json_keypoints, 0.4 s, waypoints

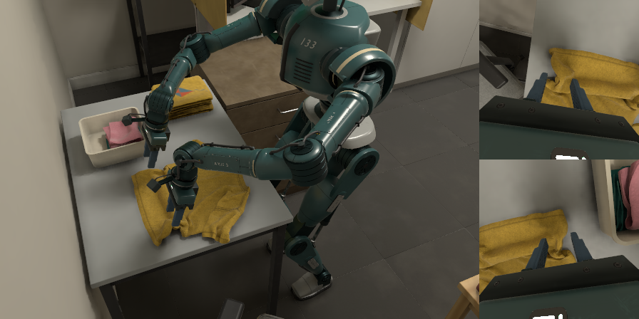R 581 -56 75, 30 0 -96, 1 -100 0, 45. L 574 194 76, 30 0 -96, -1 -100 0, 45. Base. Camera 694 967 988, -28 -68 -68, -92 38 0
{"right": {"points": [545.1, -55.8, 189.7, 580.4, -23.2, 75.0, 580.7, -88.5, 75.2]}, "left": {"points": [538.4, 194.6, 190.1, 573.6, 161.5, 75.6, 574.2, 226.7, 75.5]}, "base": [0.0, 0.0, 0.000]}

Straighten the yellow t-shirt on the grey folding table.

{"right": {"points": [593.7, -56.9, 183.5, 622.2, -25.2, 66.6, 622.5, -90.5, 67.2]}, "left": {"points": [584.4, 192.1, 185.7, 613.2, 159.2, 69.3, 613.8, 224.4, 69.3]}}
